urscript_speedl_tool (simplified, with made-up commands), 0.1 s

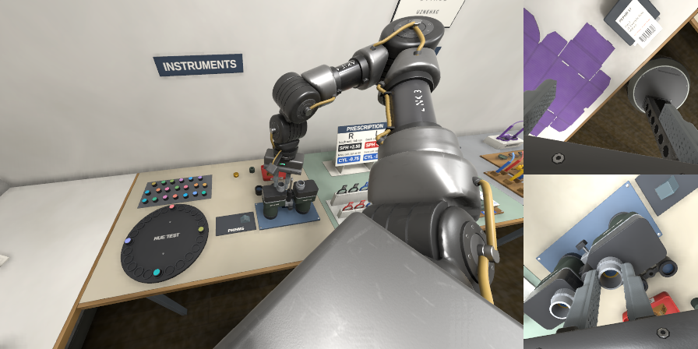R 65 428 398, 0 100 0, -97 0 25, 24. L -613 195 -164, 0 100 0, 78 0 63, 110. Base. Head -39 44. Camera 1464, 0 70 72, 100 0 0

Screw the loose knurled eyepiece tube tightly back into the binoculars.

right: speedl(in_tool([0.000, 0.000, 0.000, -0.02, -0.02, 2.17]), a=5)
right: rq_move(255)
left: speedl(in_tool([0.000, 0.000, 0.000, 0.00, 0.00, 0.00]), a=5)
left: rq_move(0)
set_base([0.000, 0.000, 0.00])
set_head([0.00, 0.00])
